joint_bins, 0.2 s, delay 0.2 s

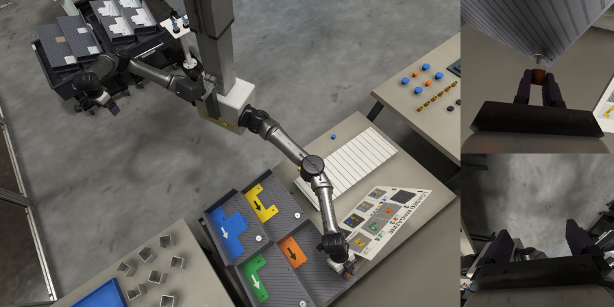R joints 153 50 -118 86 127 -115 35, 420 -360 451, 0 0 -100, 0 -100 0, 94. L joints 115 71 -114 42 68 -59 -140, 494 883 202, 30 64 -71, -90 43 0, 23. Torso joints 61. Base. Camera 711 572 1385, -34 -29 -89, -51 86 -8

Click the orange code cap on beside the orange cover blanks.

128 128 128 128 128 128 128 255 128 128 128 128 128 128 128 0 128 128 128 128
